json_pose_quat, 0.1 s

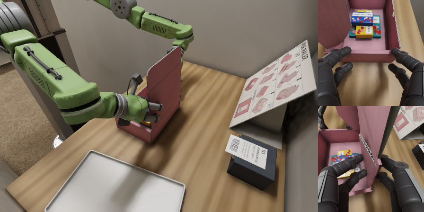R 657 -83 948, 23 77 -59, 97 -18 15, 8, tips 18 -21 145, 18 3 144, -18 5 145, -18 -15 146. L 564 139 876, 1 -73 -68, -100 0 -1, 76, tips 18 46 147, 18 -46 147, -18 -46 147, -18 46 147. Base. Camera 854 -410 1318, -36 64 -68, 86 51 3
{"right": {"position": [0.657, -0.083, 0.948], "rotation": [0.234, -0.662, -0.598, -0.387], "gripper": 0.008, "thumb": [0.018, -0.021, 0.145], "index": [0.018, 0.003, 0.144], "middle": [-0.018, 0.005, 0.145], "ring": [-0.018, -0.015, 0.146]}, "left": {"position": [0.564, 0.139, 0.876], "rotation": [0.279, 0.649, -0.649, 0.285], "gripper": 0.076, "thumb": [0.018, 0.046, 0.147], "index": [0.018, -0.046, 0.147], "middle": [-0.018, -0.046, 0.147], "ring": [-0.018, 0.046, 0.147]}, "base": [0.000, 0.000, 0.000]}

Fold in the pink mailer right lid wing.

{"right": {"position": [0.655, -0.087, 0.948], "rotation": [0.230, -0.663, -0.600, -0.384], "gripper": 0.011, "thumb": [0.018, -0.023, 0.145], "index": [0.018, 0.005, 0.143], "middle": [-0.018, 0.007, 0.144], "ring": [-0.018, -0.017, 0.145]}, "left": {"position": [0.561, 0.138, 0.866], "rotation": [0.277, 0.651, -0.650, 0.275], "gripper": 0.079, "thumb": [0.017, 0.044, 0.147], "index": [0.018, -0.051, 0.147], "middle": [-0.018, -0.046, 0.146], "ring": [-0.018, 0.045, 0.147]}}
